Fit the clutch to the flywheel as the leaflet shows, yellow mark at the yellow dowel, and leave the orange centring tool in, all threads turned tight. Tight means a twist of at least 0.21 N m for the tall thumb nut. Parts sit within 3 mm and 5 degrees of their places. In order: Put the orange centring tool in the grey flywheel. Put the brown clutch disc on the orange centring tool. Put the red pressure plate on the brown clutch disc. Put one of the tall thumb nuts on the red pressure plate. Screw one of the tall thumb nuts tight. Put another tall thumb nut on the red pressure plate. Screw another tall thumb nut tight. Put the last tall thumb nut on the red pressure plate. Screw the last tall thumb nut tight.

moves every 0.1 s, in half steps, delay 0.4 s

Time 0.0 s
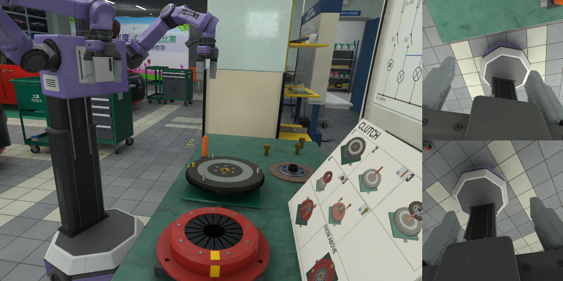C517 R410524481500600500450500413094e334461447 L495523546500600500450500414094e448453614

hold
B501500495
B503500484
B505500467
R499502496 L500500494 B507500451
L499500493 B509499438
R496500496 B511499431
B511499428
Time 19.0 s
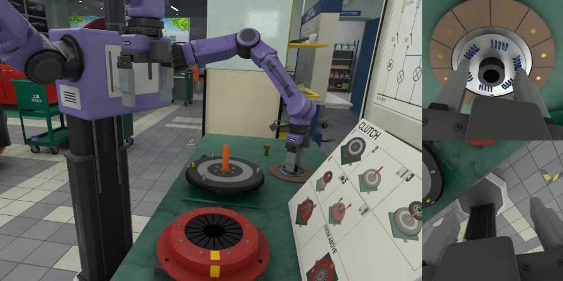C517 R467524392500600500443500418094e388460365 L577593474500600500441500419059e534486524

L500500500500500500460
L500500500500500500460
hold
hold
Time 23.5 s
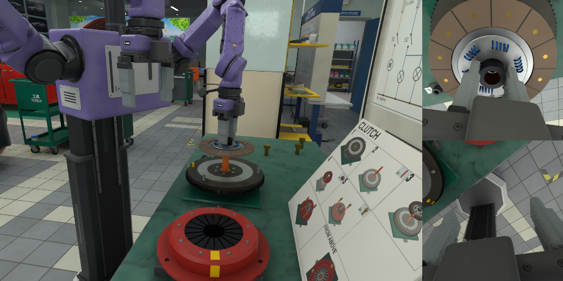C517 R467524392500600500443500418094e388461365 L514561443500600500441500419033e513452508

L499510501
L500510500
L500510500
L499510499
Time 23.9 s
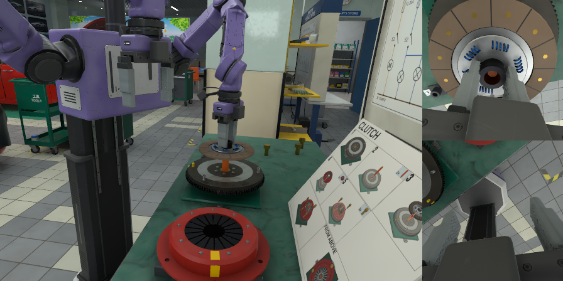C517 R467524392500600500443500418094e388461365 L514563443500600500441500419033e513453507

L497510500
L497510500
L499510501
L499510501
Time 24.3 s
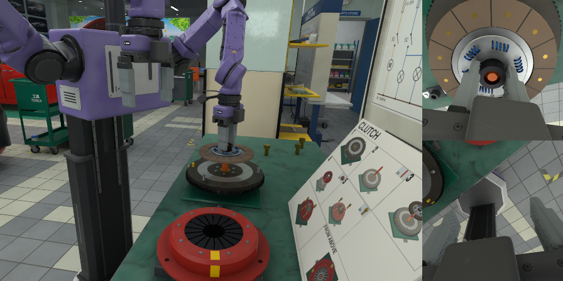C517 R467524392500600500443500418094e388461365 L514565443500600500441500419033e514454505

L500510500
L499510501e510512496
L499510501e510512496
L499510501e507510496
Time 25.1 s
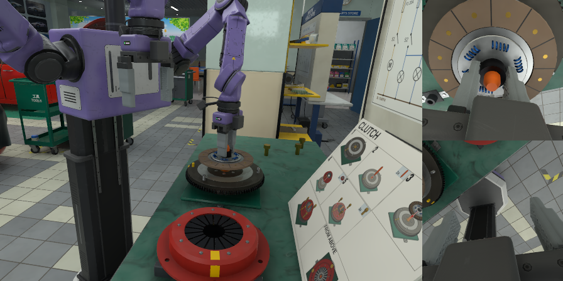C517 R467524392500600500443500418094e388460365 L514570443500600500441500419033e515456503

L499510501
L499510501
L500510500
L500510500
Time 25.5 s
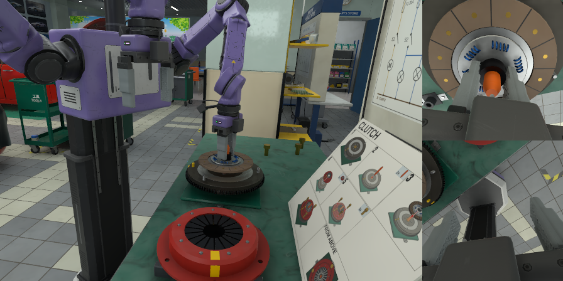C517 R467524392500600500443500418094e388461365 L514573443500600500442500419033e515458502

L500510500
L499510501
L499510501
L497510500
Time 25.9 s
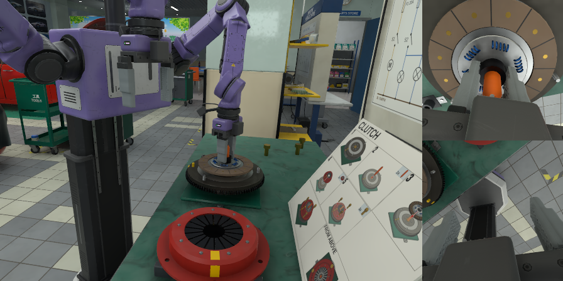C517 R467524392500600500443500418094e388461365 L514575443500600500441500419033e516458500

L499510499
L500508500
L500506500
hold
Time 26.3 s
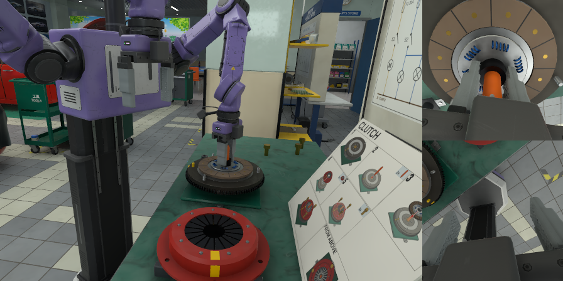C517 R467524392500600500443500418094e388461365 L514577443500600500441500419033e516460499

L499500501
hold
hold
hold
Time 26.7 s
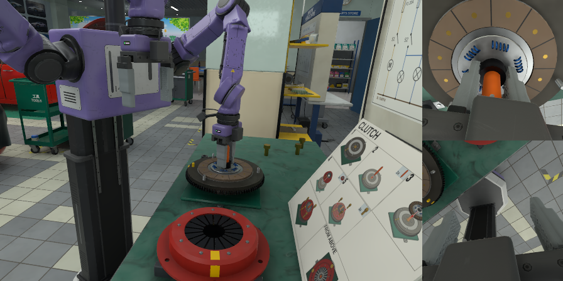C517 R467524392500600500443500418094e388461365 L514579443500600500441500419033e516460497

L500496500
hold
hold
hold
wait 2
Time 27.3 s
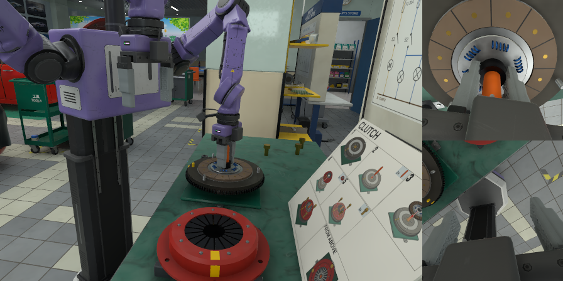C517 R467524392500600500443500418094e388461365 L513579443500600500441500419033e516460497

hold
L499496501
L499496501500500500520
L499500501
hold
R509500489500488500500 L500494500
R524500471500470500500 L500476500500500500540
R547502445500444500500 L500448500500506500500
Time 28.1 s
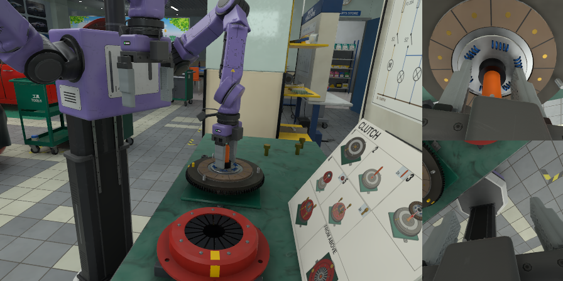C517 R467524392500600500443500418094e388461365 L513578443500600500441500419053e516460498

R567506420500420500500e548538475 L500418500500514500500
R582514403500402500500e561548471 L496406484500522500500
R589520393499392499500e570556471 L488406459501530501500
R592530391499386499500e574560475 L480430430501534501500
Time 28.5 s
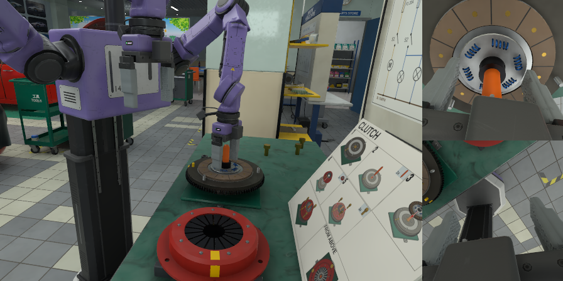C517 R469524390500600500450500414094e389461364 L513577443500600500441500419093e516460498

R592540391499384499500e578564480 L470458404501536501500
R590552392499384499500e579568484 L464480386500538500500
R586564396499384499500e579570490 L463494377500538500500
R580578402499384499500e576578492 L462500375500538500500
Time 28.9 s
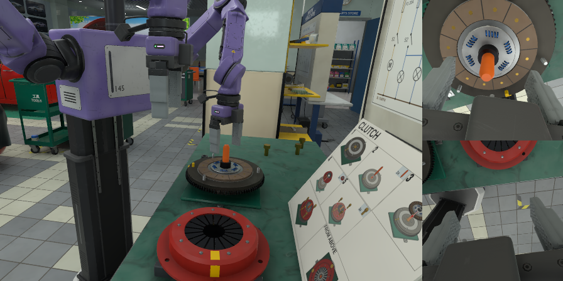C517 R481525376500600500498500400094e397467360 L513563440500600500432500426093e514455504

R575590410499384499500e574584498 L462506375499538501500
R566604422499384499500 L460514377499538501500
R557618433499384499500 L462526378499536501500
R544628445499384499500 L464542386499536501500
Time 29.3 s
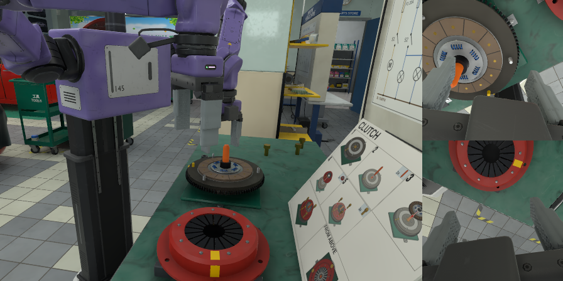C517 R495533359499600500557501418094e410477358 L508559422500600501419501442093e513459495

R536636457500384497500e542590509 L469558399499536499500e468592416
R526632469500398497500e531586509 L474570419499530499500
R517624480499422499500 L482574445499520499500
R510602490497450497500 L490566467497512500500
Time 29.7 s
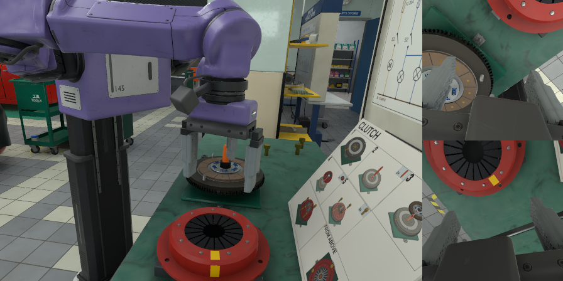C517 R505549347499600500594501466094e421490358 L502562403499600501409500459093e510468480

R506576494 L496554484
R501548499 L500536494
hold
hold
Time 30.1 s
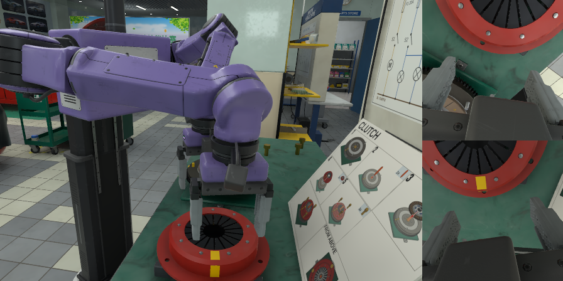C517 R509569342499600501598501517094e428503360 L498572391500600501404500473093e505482468

hold
hold
R499502501500502500500 L501502501500502500500
R487510501500514500500 L514510500500512500500
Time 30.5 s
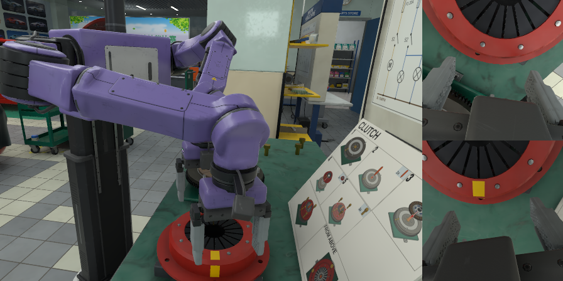C517 R510577342500600500597500525094e429508360 L498578390499600500403500475093e504487465

R477522503500524500500 L525520500500524497500
R476538501500528500500 L530534499500528497500
R483550503500526500500 L524546499499526499500
R490554501501518501500e497526503 L513552499500518500500
R497550503 L507550499
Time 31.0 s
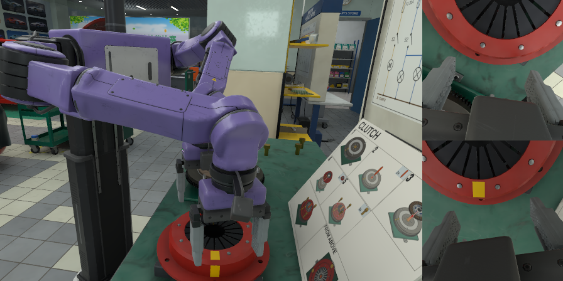C517 R509578342500600500597500523094e429508360 L498578390499600500403500477093e504488465

R500540503 L501540499
R500530503 L500530497
R500518508 L500516494
R500510514 L502506490
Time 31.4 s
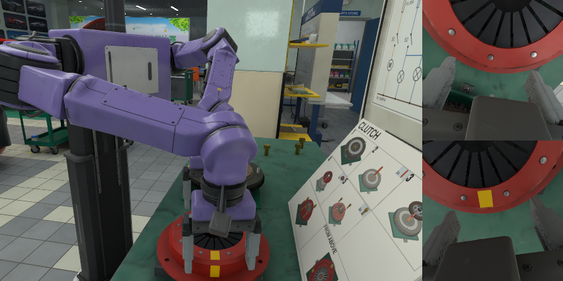C517 R506584342500600500600500510094e426510359 L502584390500600500400500490093e505493465

R503506520 L502500487
R503502523 L500498486
R504502524 L500496486
R505502526 L499496484
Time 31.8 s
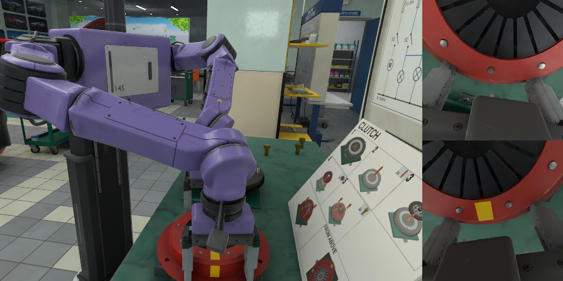C517 R506590342500600500600500508094e427513360 L502590389500600500400500492093e504497464

hold
hold
hold
R507498527 L499494484
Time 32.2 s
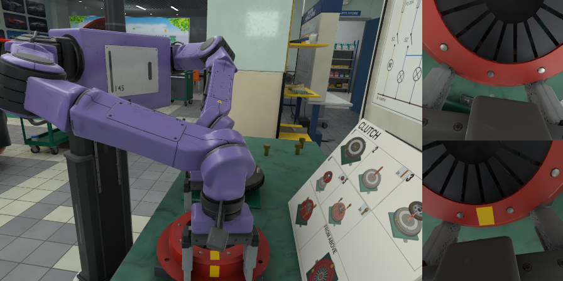C517 R506590343499600499600501509094e427512360 L502590388500600501400501492094e503498463

R507494527 L497488483
R507482527 L497476483
R505466528 L499462484e501490501
R503448528501508499500 L502444484496506501500
R497428531503516497500 L507426487494514500500
R488416537503526497500e476462484 L511414492494524500500
R483410539504534499500e469458483 L517408495494532500500
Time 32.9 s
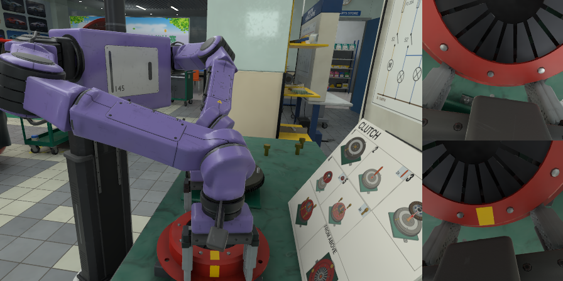C517 R506590343499600499600501509094e427512359 L502590388500600502400501492094e503498463

R480410548504540499500e466454485 L520406497496538501500
R480410554506544497500e463450485 L523408500496542501500
R480412565504546496500e465452487 L523410509496544501500
R481412578504546496500 L522412517496544501500
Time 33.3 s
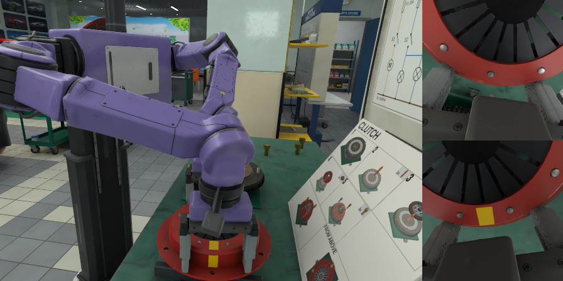C517 R505583343499600498600501503094e424508358 L504583388500600502400500498094e505494465

R483420589504546496500 L521420524496544501500
R485426599504546496500 L519426531494544503500
R488436605504546496500 L518438536494544503500
R489444612504546496500 L517446540496544504500
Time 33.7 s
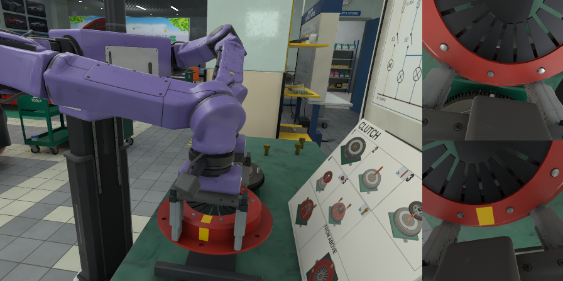C517 R500572346498600498598501481094e418501355 L509572390501600502402500519094e509488469

R490452616503546497500e497464506 L514454543496544504500e536484551
R492460620503546497500 L512462544497544503500e535490553
R493466622504546496500 L509468544496544504500
R494472623503546494500 L509476544497544503500
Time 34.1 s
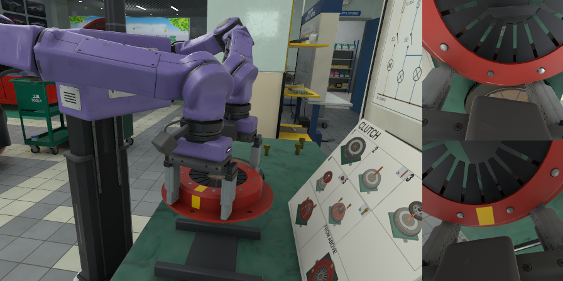C517 R496562356498600498591501459094e413495354 L515562397502600502409501542094e515482477

R496476624503546494500 L508480543496544504500
R497480623501546496500 L505482542499544504500
R499482624503546494500 L502484542497544506500
R503482623501546496500e541466524 L501486541499544504500
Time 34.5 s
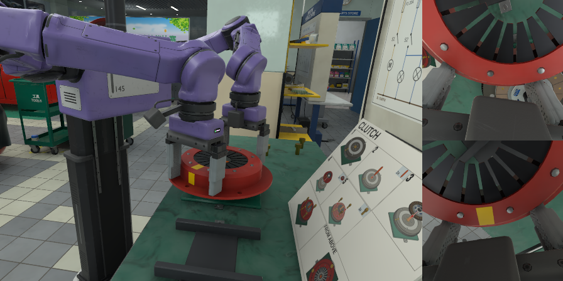C517 R493558370498600499579501439094e412490354 L521558406502600501421501562094e521480486

R506482623503546494500 L500488542499544504500
R507482622501546496500 L497488542499544504500e521510547
R510482622501546496500 L495488541499544504500e519512545
R511482620500546494500 L492488541499544504500e518514547
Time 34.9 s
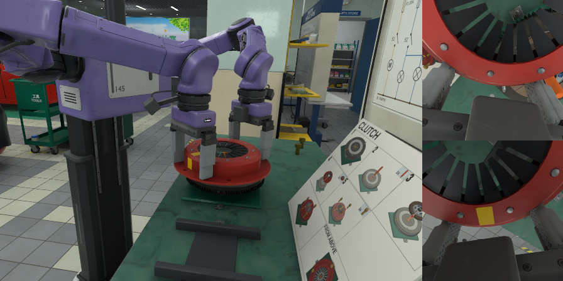C517 R491557384498600499564501423094e415485357 L526557413502600501436501577094e526480495

R514484620500546494500 L491488542500544506500
R517484618500546494500 L488488542500544506500
R520484618500546494500e564462563 L488490542500544506500
R523484615500546494500e564464569 L485490542500544506500
